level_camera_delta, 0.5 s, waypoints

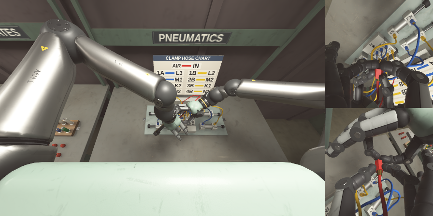R 80 524 255, -79 49 -36, -61 -65 46, 8, tips 0 -13 144, 23 82 143, 0 12 145, -23 84 143. L 56 540 238, 20 96 19, -64 -2 77, 0, tips 0 10 129, 23 -78 145, 0 -6 130, -23 -79 145. Base. Head 0 57. Camera 817, 0 84 54, 100 0 0

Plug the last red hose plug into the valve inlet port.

R500499500500500500492t500528484i500496502m500460473r500498501 L500501500500500500513t500509500i500493496m500491500r500493497 B500500500
